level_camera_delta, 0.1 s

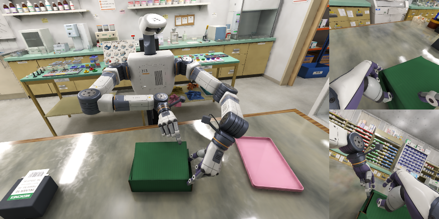R 35 425 437, 30 72 -63, -1 -66 -75, 22, tips 15 21 125, 15 72 125, 7 43 74, -10 40 66, -22 39 60. L 71 488 355, -59 75 29, 15 -24 96, 44, tips 15 -11 126, 15 -98 126, 6 -44 71, -10 -40 63, -21 -39 57. Base. Camera 569, -3 53 85, 100 5 0

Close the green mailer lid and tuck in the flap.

R500501497499500500496t500504500i500500500m500500499r500500500l500500500 L499507503493500500512t500516498i500504500m500500503r500500503l500500502 B500500500
